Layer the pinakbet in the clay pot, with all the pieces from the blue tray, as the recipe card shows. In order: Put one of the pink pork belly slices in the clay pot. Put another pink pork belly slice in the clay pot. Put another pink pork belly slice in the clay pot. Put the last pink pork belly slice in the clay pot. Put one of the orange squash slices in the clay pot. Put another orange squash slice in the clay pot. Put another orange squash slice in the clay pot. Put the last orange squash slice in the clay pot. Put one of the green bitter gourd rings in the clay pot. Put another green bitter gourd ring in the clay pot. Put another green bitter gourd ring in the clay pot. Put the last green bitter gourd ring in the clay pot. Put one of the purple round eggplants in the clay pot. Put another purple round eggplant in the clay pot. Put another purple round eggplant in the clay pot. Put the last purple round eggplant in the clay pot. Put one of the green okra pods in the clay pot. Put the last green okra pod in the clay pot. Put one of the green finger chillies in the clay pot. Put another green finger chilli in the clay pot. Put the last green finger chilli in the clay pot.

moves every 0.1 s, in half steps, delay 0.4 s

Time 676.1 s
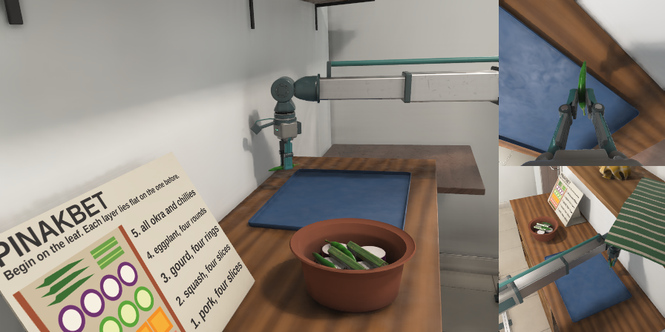C515 R522588572498600502472497596014e546533568

R531486355498542499500
R531486355498544499500
R531486355498544499500
R531486355498544499500
R531484355500544500500
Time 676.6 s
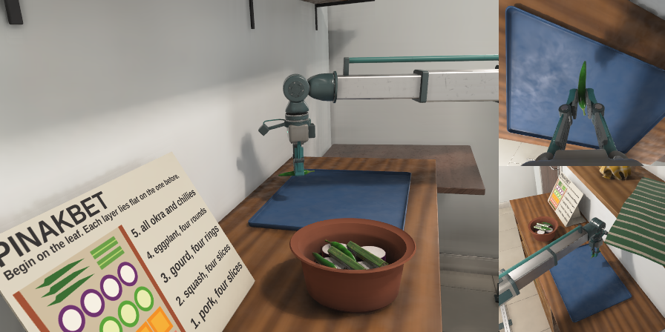C515 R528585542499600502502498600014e553530542

R531484355500544500500
R531484355498544499500
R531486355498544499500
R531486355498544499500
R531488355497544501500
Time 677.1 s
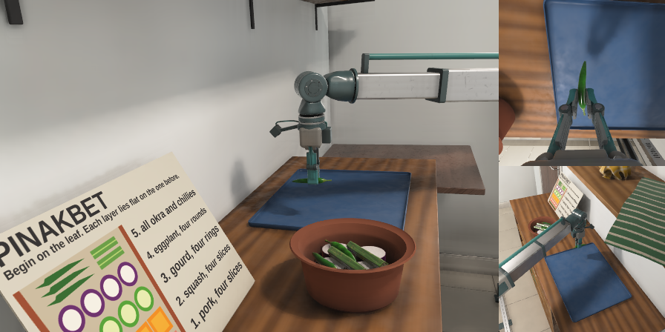C515 R534582512500600502533498594014e558528516

R530492354497544501500
R530496354497542501500
R530498354498542499500
R532498353500544500500
R532498353500544500500
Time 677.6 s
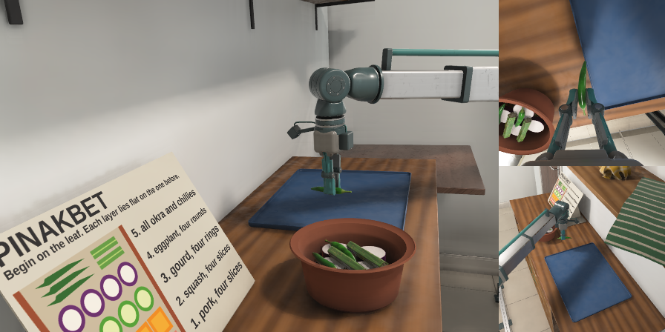C515 R540579483500600501560499580014e563525490

R532500353499544502500
R529500367497542501500
R524502388497538501500
R518500423498528499500
R510500456
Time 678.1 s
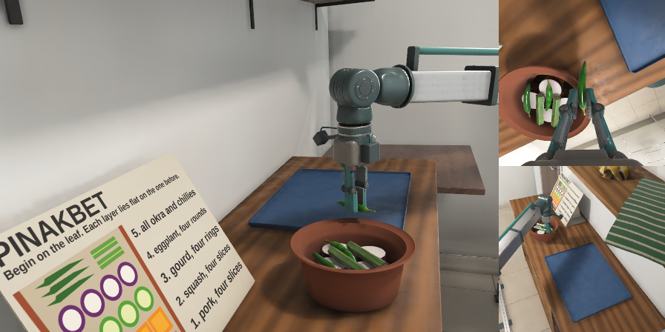C515 R546579453500600501582499558014e568525464

hold
hold
hold
hold
R500520500502500501500
